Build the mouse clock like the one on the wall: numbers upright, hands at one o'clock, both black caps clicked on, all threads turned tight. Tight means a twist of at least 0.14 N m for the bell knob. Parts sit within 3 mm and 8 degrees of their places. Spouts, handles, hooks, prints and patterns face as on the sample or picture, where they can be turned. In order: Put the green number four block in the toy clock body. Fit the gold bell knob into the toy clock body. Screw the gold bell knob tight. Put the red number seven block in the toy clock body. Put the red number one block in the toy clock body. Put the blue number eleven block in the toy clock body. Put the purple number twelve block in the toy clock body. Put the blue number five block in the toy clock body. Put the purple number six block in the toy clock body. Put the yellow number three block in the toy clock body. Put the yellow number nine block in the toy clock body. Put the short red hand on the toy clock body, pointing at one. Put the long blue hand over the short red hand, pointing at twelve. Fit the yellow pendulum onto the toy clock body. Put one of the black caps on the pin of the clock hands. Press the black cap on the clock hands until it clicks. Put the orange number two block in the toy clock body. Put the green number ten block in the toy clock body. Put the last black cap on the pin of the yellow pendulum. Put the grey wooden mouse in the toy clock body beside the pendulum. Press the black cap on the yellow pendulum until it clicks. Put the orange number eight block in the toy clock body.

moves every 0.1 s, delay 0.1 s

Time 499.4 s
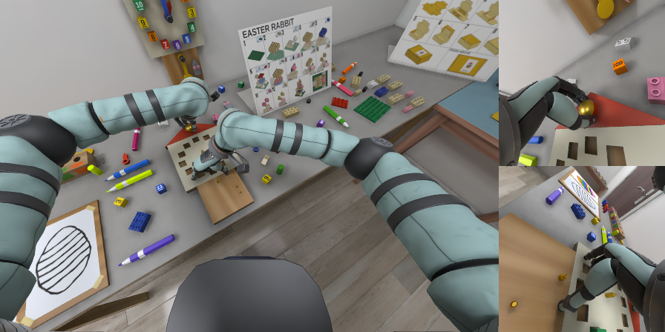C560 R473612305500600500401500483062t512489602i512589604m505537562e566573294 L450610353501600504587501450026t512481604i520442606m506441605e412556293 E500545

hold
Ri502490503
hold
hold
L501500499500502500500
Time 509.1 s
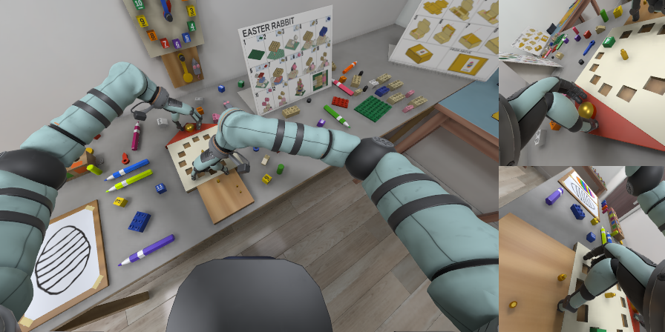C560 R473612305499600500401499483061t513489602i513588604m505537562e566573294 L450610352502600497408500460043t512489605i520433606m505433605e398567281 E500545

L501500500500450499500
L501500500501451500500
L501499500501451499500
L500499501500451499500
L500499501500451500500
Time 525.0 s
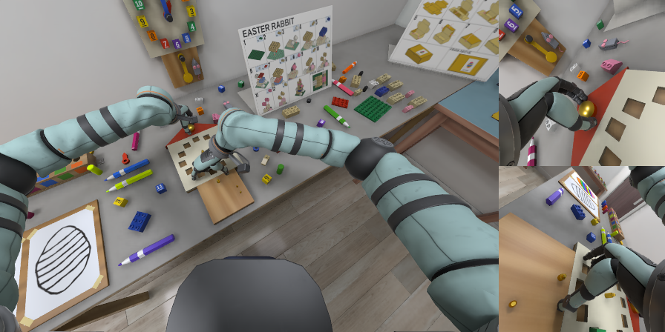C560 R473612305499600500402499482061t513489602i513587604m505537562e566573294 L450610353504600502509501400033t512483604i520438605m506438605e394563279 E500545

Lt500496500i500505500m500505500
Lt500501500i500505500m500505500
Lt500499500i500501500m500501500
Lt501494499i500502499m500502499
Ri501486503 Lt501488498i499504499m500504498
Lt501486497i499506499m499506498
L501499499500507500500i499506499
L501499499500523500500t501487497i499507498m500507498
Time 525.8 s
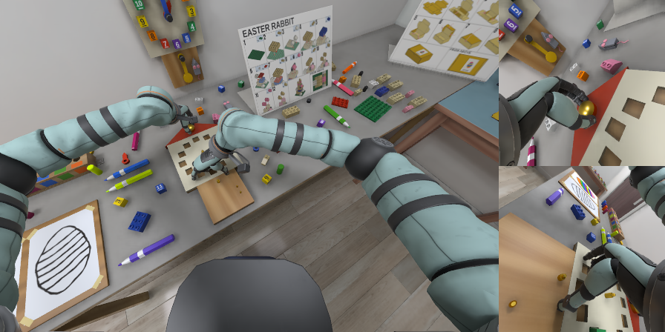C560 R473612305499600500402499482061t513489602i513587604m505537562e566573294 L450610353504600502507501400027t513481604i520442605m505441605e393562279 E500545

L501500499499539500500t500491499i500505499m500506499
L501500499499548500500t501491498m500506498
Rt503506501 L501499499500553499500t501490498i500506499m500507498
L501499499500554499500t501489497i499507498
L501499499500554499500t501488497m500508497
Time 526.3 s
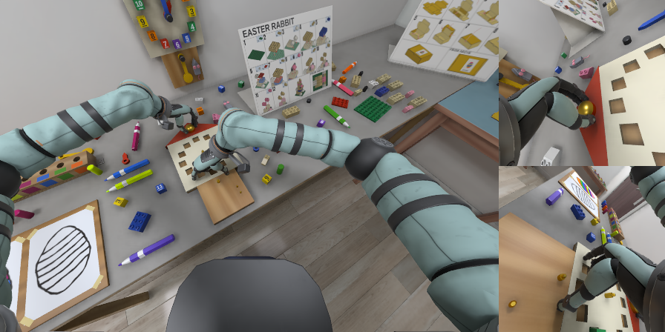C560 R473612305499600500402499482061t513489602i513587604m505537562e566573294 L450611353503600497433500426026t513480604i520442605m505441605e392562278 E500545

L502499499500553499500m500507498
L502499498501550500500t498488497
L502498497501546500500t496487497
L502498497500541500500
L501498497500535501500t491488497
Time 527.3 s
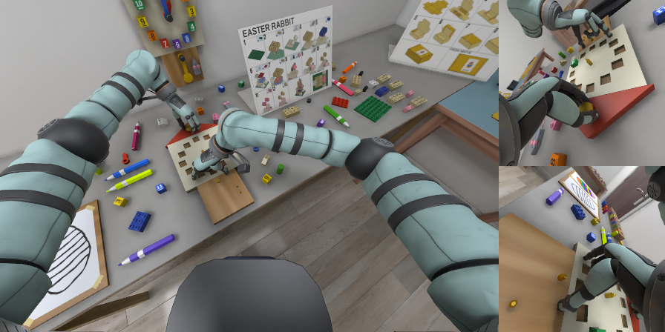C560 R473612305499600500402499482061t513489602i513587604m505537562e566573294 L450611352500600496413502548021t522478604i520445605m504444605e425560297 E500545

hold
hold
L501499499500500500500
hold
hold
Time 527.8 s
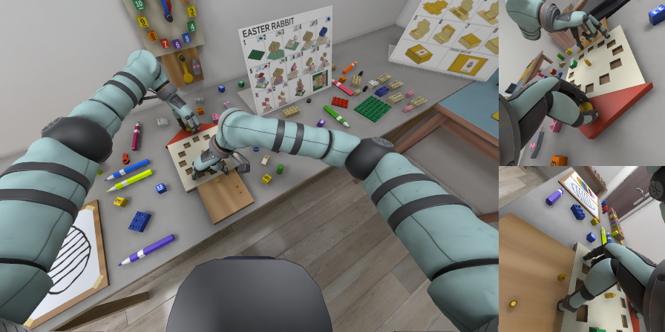C560 R473612305499600500402499482061t513489602i513587604m505537562e566573294 L450611352501600496412503548020t522477604i520445604m504444605e424560297 E500545

hold
Lt489491497i500502499
Lt494496499i500501500m501502499
Lt500501500i500500501m500499500
Li500499500
Lt498502500i500498500m500498500
Lt497502500i500497499m500497500
Lt497504500i500496500m500496500
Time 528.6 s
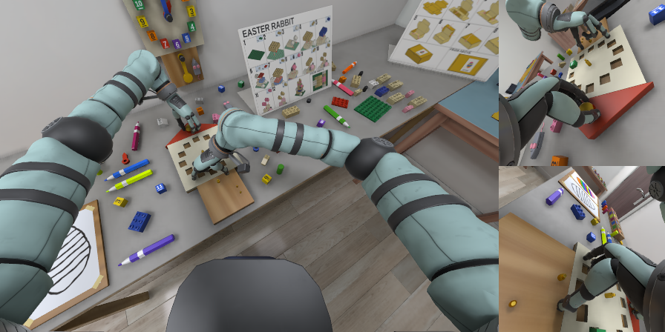C560 R473612305499600500402499482061t513489602i513587604m505537562e566573294 L450611352501600496413503549024t524479604i520443605m504442605e425560297 E500545

Lt493510500i500492500m500492500
Lt490511501i500492501
Lt489509500m501495500
Lt494502500
Lt498499500
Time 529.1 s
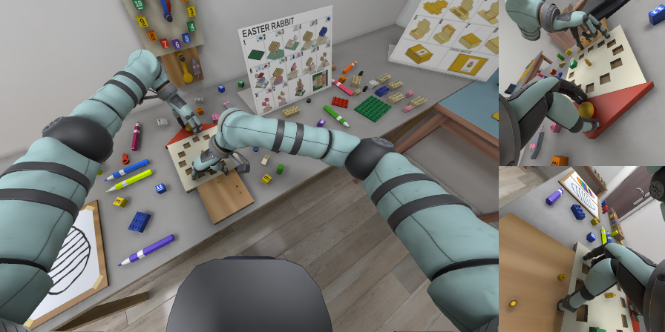C560 R473612305499600500402499482061t513489602i513587604m505537562e566573294 L450611352500600496413502549043t513490604i520434605m505433605e425560297 E500545

hold
hold
Lt500499500
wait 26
R502500500 L500489499501501501500
R502489500t501512504 L501479499
R504472500500499499500t499515502i500487501 L501472498502501501500
R508459501500497500500t497516501i499492499 L501470497503501500500e493493499
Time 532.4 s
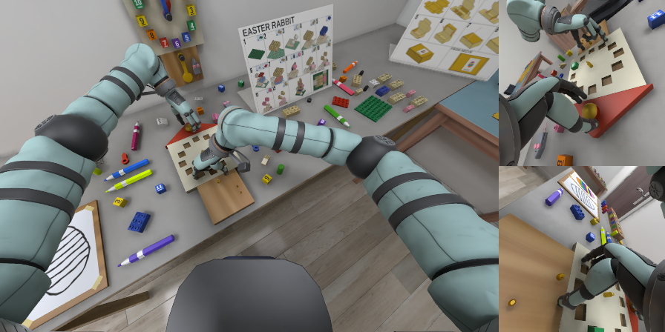C560 R474608304500600500402500482047t515497604i514575607m505537562e567569294 L450605352499600497413501550042t513488604i520434605m505433605e421557295 E500545

R520461508500494500500t498510500i499495499 L500476496502500500500e497495499
R534470515500492500500t499508499i499492499 L501485496
R542481521500491500500t500508500i500491500 L501493498500500500500
R546491523500490499500t500509500i500495500
R548496523500490499500t500503500i500496500
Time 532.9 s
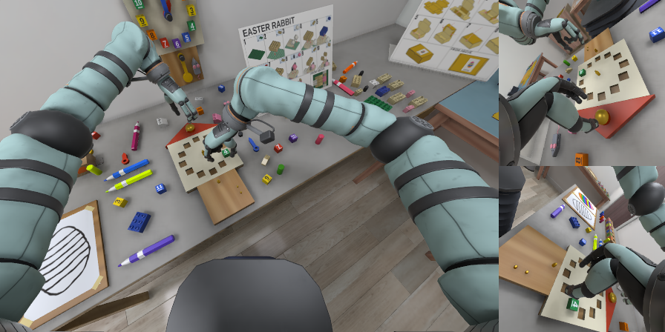C560 R489593312500600500405500470024t513513605i513563606m505537562e579560295 L450596352499600500414499550042t513488604i520434605m505433605e419555295 E500545

R547499523500490499500t500503500 L501499498
R547500522500490499500t500502499i500494499
R547501522500490499500t500502500i500499500
R546504522500490499500
R544508521499491499500
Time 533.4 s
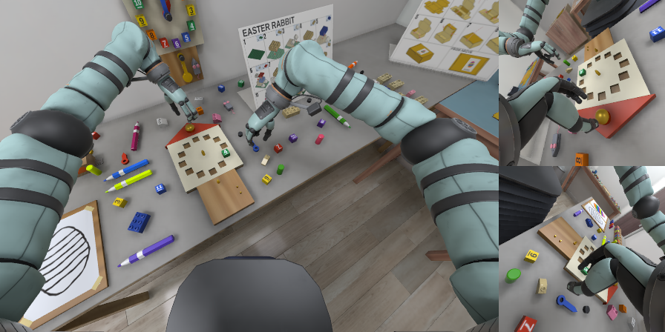C560 R514593325500600501412500452018t513518604i513559605m505537562e589559292 L450596352499600500414499550042t513488604i520434605m505433605e419555295 E500545

R535515517500493499500
R524519511500495499500
R513518505500497499500
R504513501
R500507499
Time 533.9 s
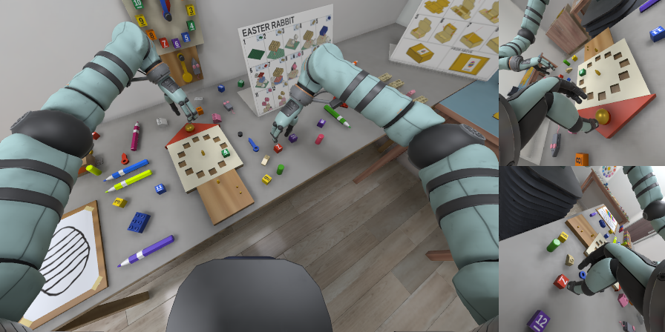C560 R528601331501600500417500444018t513518605i513560606m505537562e591562290 L450596351499600500414499550042t513488604i520434605m505433605e418555295 E500545

hold
hold
hold
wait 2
R499499498
hold
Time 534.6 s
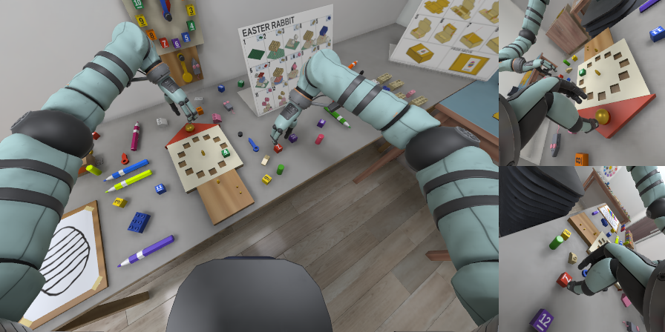C560 R528602331501600500417501444018t513518605i513560606m505537562e591562290 L450597352499600500414499550042t513488604i520434605m505433605e419555295 E500545

hold
hold
R500506499500499501500
R499513499
R499516499
R500516499
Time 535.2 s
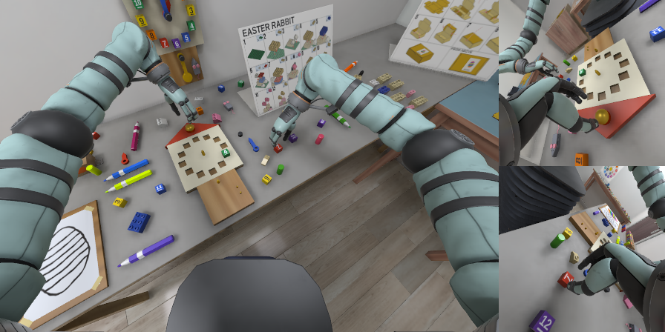C560 R527607331500600500418500443018t513518605i513560606m505537562e590565290 L450597352499600500414499550042t513488604i520434605m505433605e419555295 E500545

R500514499
R500510499t500503500i500496500
R500506499t500505500i500494500
R500502499t500505500i500494500
R501500499t499505500i500494500
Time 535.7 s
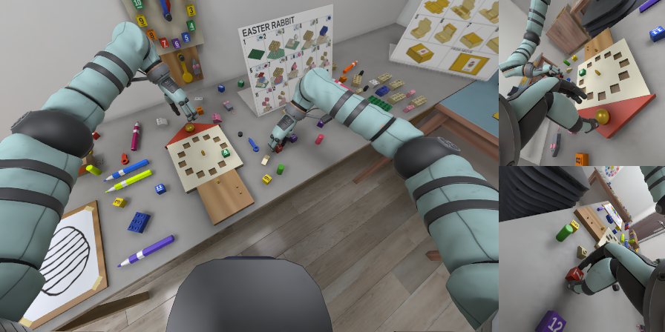C560 R527613331500600500418500443013t513521605i513556606m505537562e589568289 L450597352499600500414499550042t513488604i520434605m505433605e419555295 E500545

Rt500505500i501494500
Rt500502499i500497499
Rt501506498i501493498m500500499
Rt501510497i501490496m500500497
hold
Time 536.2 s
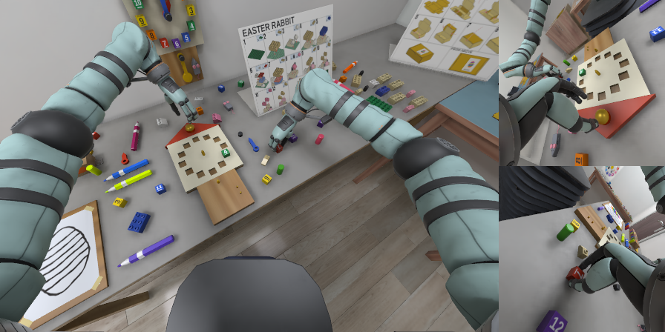C560 R527613332500600500418500443009t513523604i513553606m505537561e589569289 L450597352499600499414499550042t513488604i520434605m505433605e419555295 E500545

Rt501511497i502490497m500500497 Li500499500
Rm500500497 Lt500502501i499496501m500504499
Rt501510498 Lt499509501i497489501m499514491
Lt500516500i496483499m499525476
Ri501490497m500500498 Lt500518498i495482497m500525465
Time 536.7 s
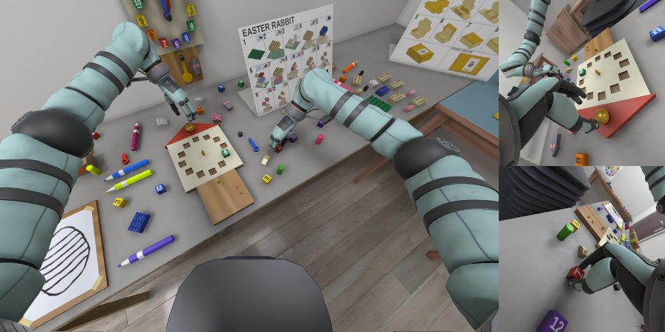C560 R527613332500600500418500443009t513524604i513553605m506537557e589569289 L450597352499600500414499550046t512494605i518426607m505443599e419555295 E500545

Lt500514498i495488498m501513470
Lm501505482
Rt501510497m500500498
Lm500501497
hold
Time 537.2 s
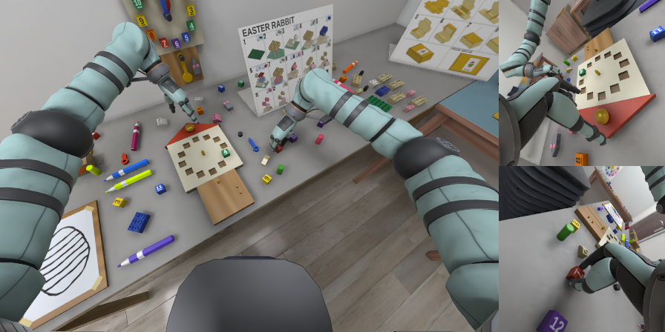C560 R527613332500600500418500443009t513524605i513553605m506537555e589569289 L450597352499600499414499550061t512510603i513411604m505463564e419555295 E500545

R500495498m500501498 L496496498501498500500t500496501i500509501m500500499
R500486498 L487491497501493500500t500490501i500515501
R499476498500500501500 L474488496500487500500t500488501i500515501
R496465497 L459490495500479500500t500487500i500514500
R488461494500501502500 L448494495500473499500t500488500i500514500
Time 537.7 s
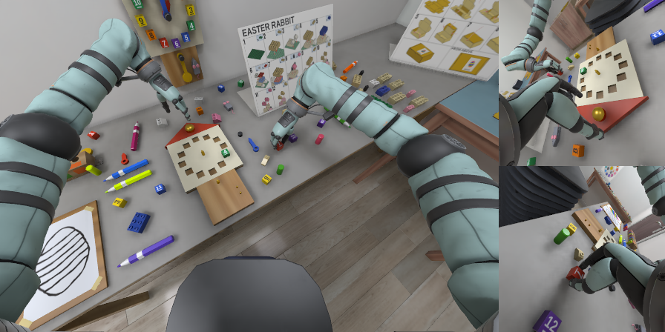C560 R527606331499600500418500443009t513524604i513553605m506538552e590564290 L442593351498600500407499537042t512500605i513427605m505463563e407555290 E500545

R475466488501501503500 L444496495501470499500t500488500i500511500
R464475484501501504500 L444498495501468500500t500488500i500505500
R458485482501502504500 L445499496500466500500t501500500
R455493480501502505500 L446498496500466500500t500497499i500506499m500500499
R455497479501502506500 L447498496501466500500t500499500i500501500m500500499
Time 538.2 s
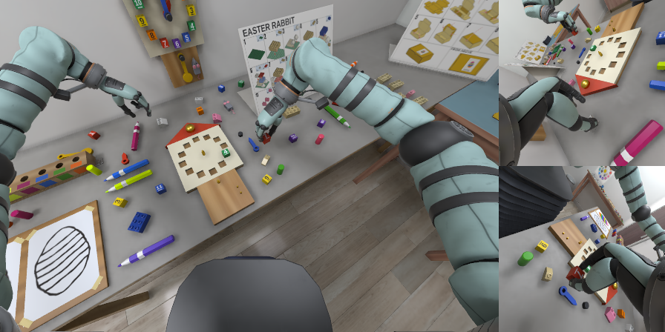C560 R510593324494600502416496445009t513524604i513553605m506538552e584562293 L412593350499600500403499477024t513487605i513438605m505463563e387555273 E500545

R455498479501502505500 L447498496501466500500t500496500m500500501
R455499480501502505500 L447498495500466500500t500498500i500501500m500500501
R455500480501502506500 L446499495500467500500t500494499i500507499m500500499e486491480
R455501480501502506500 L445502496501468501500t500498500i500499500m500500499e490493484
R457505480501502505500 L449506496501471501500m500500501e493496489
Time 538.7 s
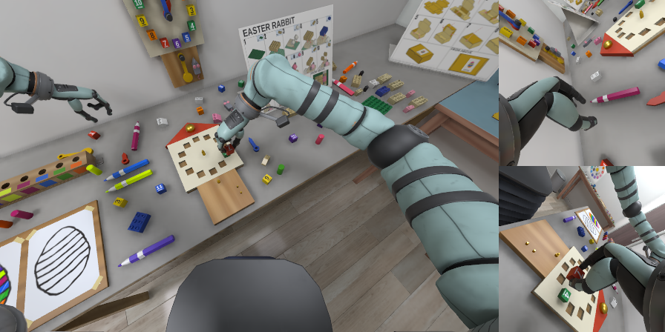C560 R484593314485599504415489448009t513524604i513553605m506538552e571567295 L381593348500600500436500423016t513482604i513443605m505463562e377551259 E500545

R460512481501502504500 L458513496500476500500i500496501m500500501
R467519485501501504500 L470518497500482500500
R479523491501501504500 L486517499500490501500
R491524495 L498513499500496501500
R498519497 L502505498
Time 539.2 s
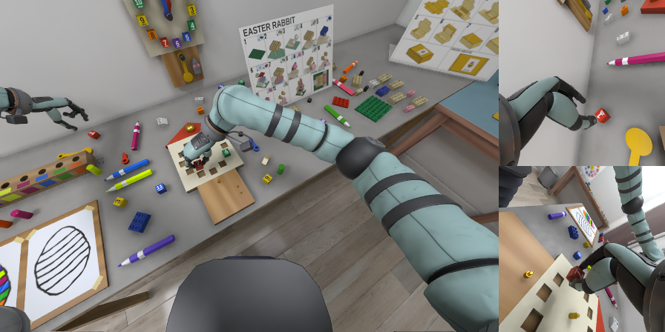C560 R466602307479598506415484450009t513524604i513553605m506538552e561576292 L364602348500600500466500406019t513482604i513439606m505464563e376553257 E500545

R501511498 L502500498
R501504499
R501500499
hold
hold
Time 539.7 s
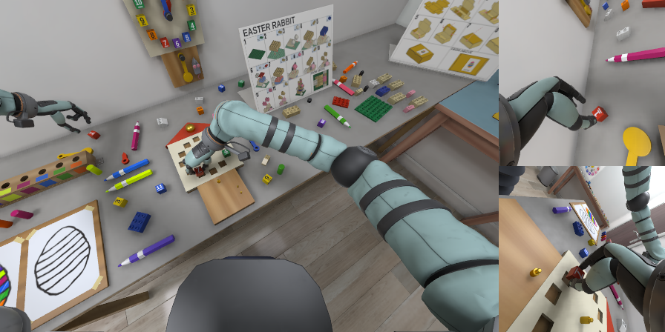C560 R465607306478597506415484450009t513524604i513553605m506538552e560578291 L364603348500600500466500406019t513482604i513439606m505464563e376553257 E500545

hold
hold
hold
R502498500t502510497 L502497499
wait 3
L501505498500499500500
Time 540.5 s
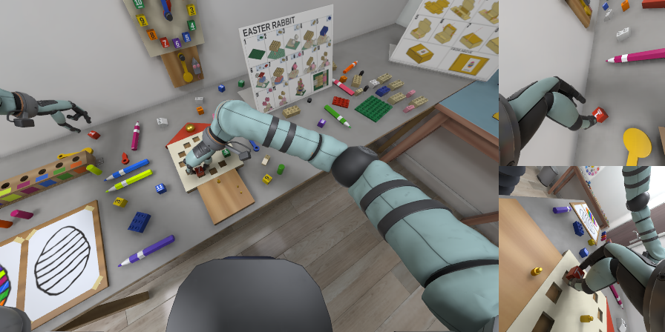C560 R466607307478597506415484450009t514524604i513553605m506538552e561578291 L364602348500600500466500406019t513482604i513439606m505464563e376553257 E500545

L501512498
L501515499
R501498499 L501516499501500500500
L501513499
L501509498t500497500i500504500
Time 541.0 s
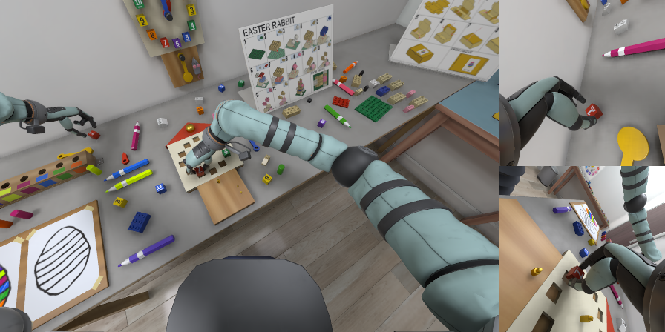C560 R466607307478597506415484450009t514524604i513553605m506538552e561578291 L364611348500600500467500406019t513482604i513439606m505464563e377558257 E500545

L501504499t500495500i500506500
L501502499t500495500i500506500
Lt500495500i500506500
Lt500496500i500506500
Lt500501500i500502499
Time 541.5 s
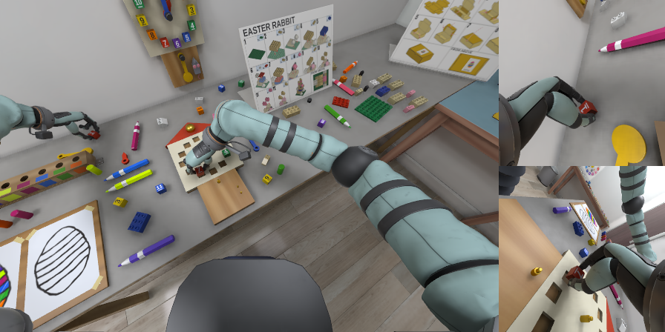C560 R466607307478597506415484450009t514524604i513553605m506538552e561578291 L364613348500600500467500406010t513477605i513446606m505464563e377559258 E500545

Lt500496499i501506498m500500499
Lt500491498i501509497m500500497
Lt501489497
L501496498i501509497m500500497
R501498498 L501489498m500500497
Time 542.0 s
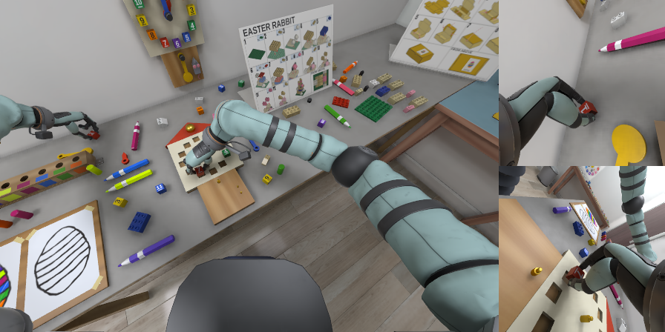C560 R466607307478597506415484450009t514524604i513553605m506538552e561578291 L364613348500600500467500406009t513477604i513448605m505463560e377559257 E500545

L502481499
L503470499m500500497
L506463499
L518464498
L530469498m500500498
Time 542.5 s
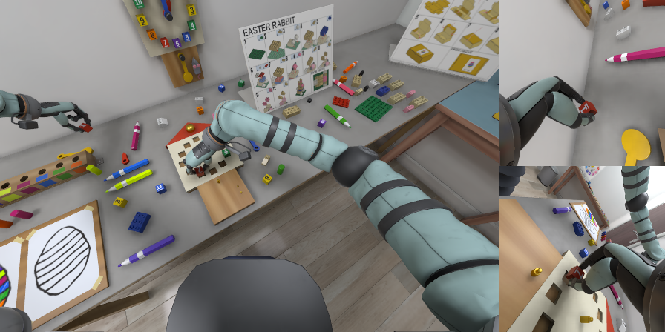C560 R466607306478597506415484450009t514524604i513553605m506538552e561578291 L366600348500600500467500406009t513477604i513448605m505463556e375551255 E500545

Rt500510498 L538481499
L541492499
L536499499m500499498
L529501499
L519503499e502499505
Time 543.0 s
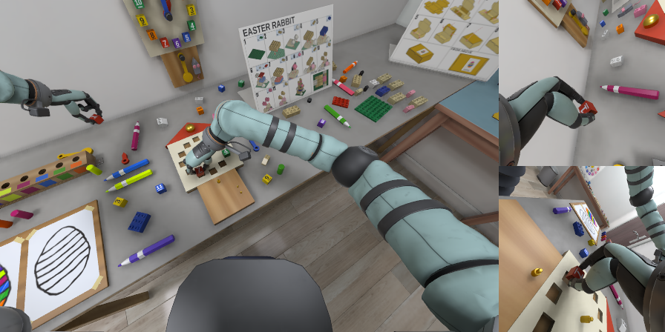C560 R466607307478597506415484450009t513524605i513553605m506538552e561578291 L385594348499600500467500406009t513477604i513448605m506463554e374547253 E500545

L511504499e502500504
L505502498500499500500e501503503
L502500498
hold
hold
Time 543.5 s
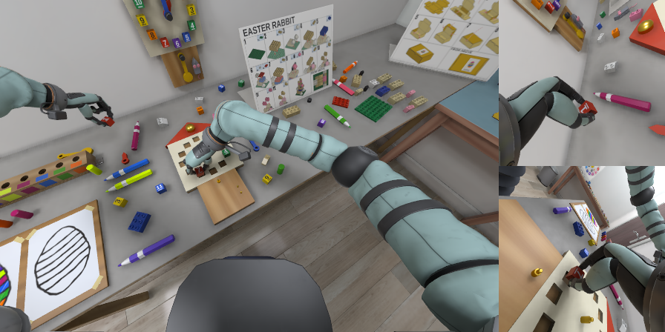C560 R466607306478597506415484450009t513524605i513553605m506538552e561577291 L389596347500600500468500405009t513477604i513448605m506462553e374546253 E500545

hold
R501498499
R501499500501499499500 L501498499
R501501501
R501502500
R501502499
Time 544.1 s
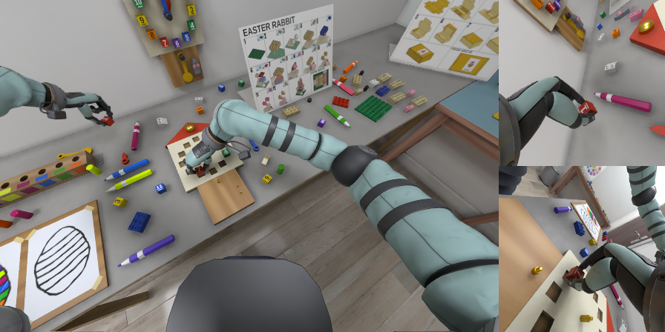C560 R466608307479598507415485449009t513524605i513553605m506538552e560577291 L389596347500600500467500405009t513477604i513448605m506462553e374547253 E500545

R501501498
R503500498
R504500498
R502500499499500497500
R499500499498500493500
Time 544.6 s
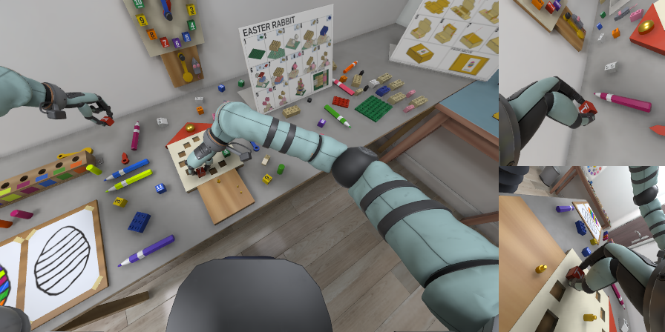C560 R466609307480598507415486449009t513524605i513553605m506538552e560577291 L389596347500600500467500405009t513477604i513448605m506462553e374547253 E500545

R498501500498500490500
R498501500497500489500
R498501500497500490500
R498500500498500492500
R499499499499500495500
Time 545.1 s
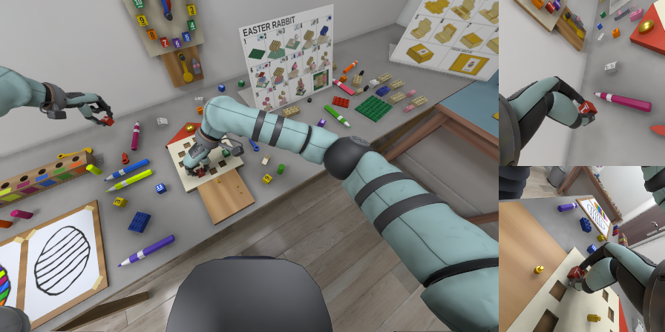C560 R466610307498600501414498450009t513524605i513553605m506538552e552570294 L389596347500600500467500405009t513477604i513448605m506462553e374547253 E500545

hold
hold
Rt500508498i501493498
R501498499t500503499i500497499
Rt500499500i500501500
Rt500499500i500501500
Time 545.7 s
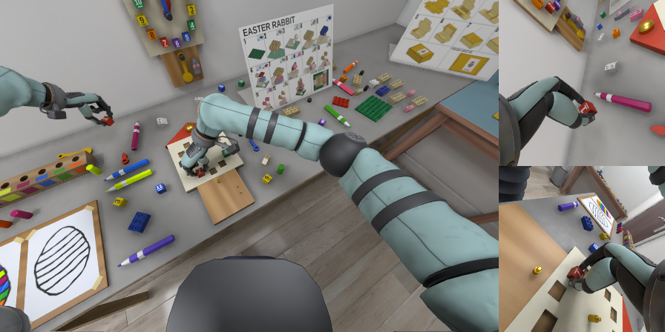C560 R465610307501600501414501450010t513523605i513554605m506538552e551570294 L389596347500600500467500405009t513477604i513448605m506462553e374547253 E500545

Rt500498500i500502500
Rt500498500i500502500
Rt500495500i500505500m500499502
Rt500496500m500499505
Rm500498506
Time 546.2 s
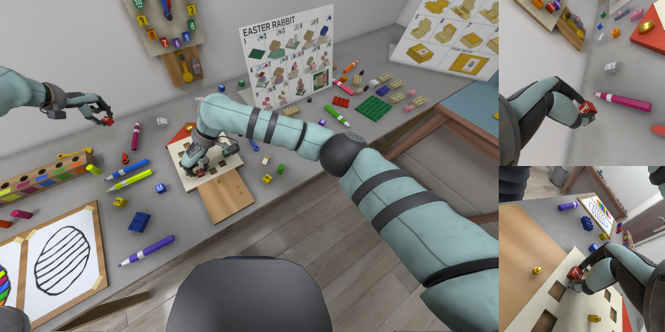C560 R465610307500600501414501450016t513519605i513558605m506538553e551570294 L389596347500600500467500405009t513477604i513448605m506462553e374547253 E500545

R501495499t500499500m500499506 L503497499500501500500
R501485499m500500505 L510492498501502500500
R504475500 L519489498501504500500
R512465504 L531490497502507499500
R524463510m500500501 L541493496503509499500
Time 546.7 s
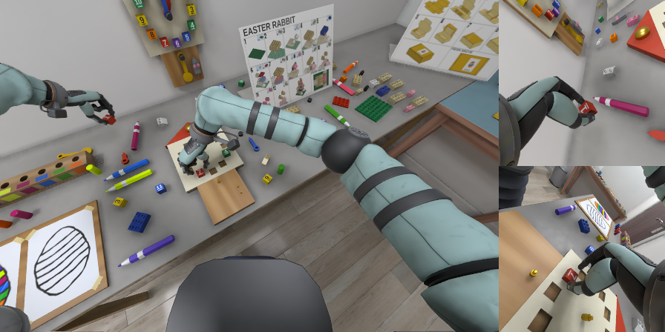C560 R467603307500600501414501450018t513518605i513560605m506537561e554564296 L395593347500600501463501407009t513477604i513448605m506462553e374546253 E500545

R537472516 L547495496503511499500
R547483520 L549496497504512499500
R551491522 L549498497504513500500
R551496523 L549498496504514500500
R551498523 L548498495504514499500
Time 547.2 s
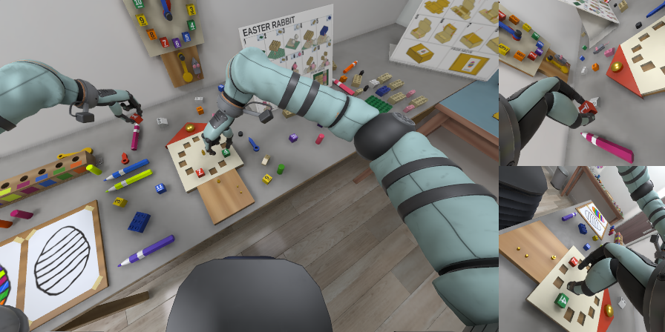C560 R489592318500600501414500450018t513518605i513560605m506536562e572560297 L420592346502600508443507418009t513477604i513448605m506462553e376550258 E500545

R551499522 L547498496505513499500
R551499522500501500500 L547498496505513500500
R552500523 L548499496504513501500
R552499523 L549501496504513501500
R551500523 L548504496505512500500
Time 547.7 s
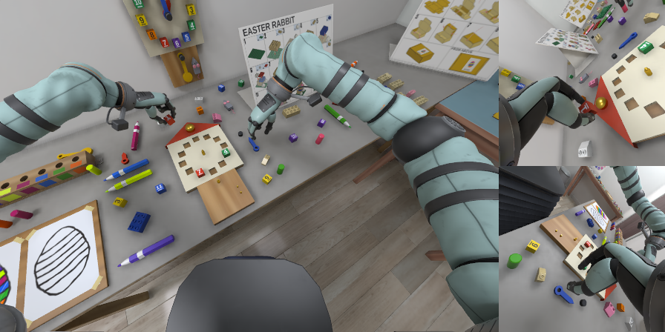C560 R517592331499600501413500450018t513518605i513560605m506536562e587559293 L446592344504599515425513435009t513477604i513448605m506462553e382556267 E500545

R550503522 L545511496504511500500
R546507520500500499500 L538518497503510501500
R537513516 L525522498503508501500
R525518510500500499500 L512523498503506500500
R512517504 L504519498
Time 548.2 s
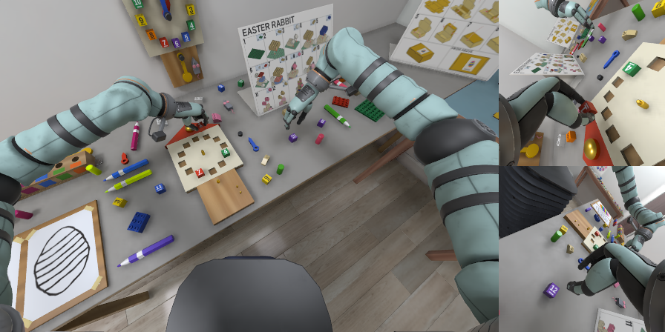C560 R540597341499600500413499451018t513518605i513560605m506536562e592559291 L466602343506598521414516452009t513477604i513448605m506462553e390566273 E500545

R503513500 L501512498
L500504498
R500500499
hold
hold
